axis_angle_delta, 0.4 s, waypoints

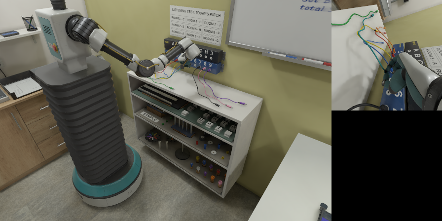R 605 -328 962, 57 10 -81, -1 99 11, 2, tips 17 34 107, 18 57 109, 7 45 62, -10 43 55, -22 42 50. Base. Camera -459 -1155 1549, 58 57 -58, 68 -73 -3

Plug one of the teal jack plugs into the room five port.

position: 0.2 0.0 -0.1; rotation: -0.14 -0.99 0.09 0.4; gripper: 0.0; thumb: 0.1 0.9 -0.5; index: 0.2 -1.0 -0.6; middle: 0.0 -0.1 0.1; ring: 0.0 0.0 0.0; little: 0.1 0.0 0.1
base: 0.0 0.0 0.0
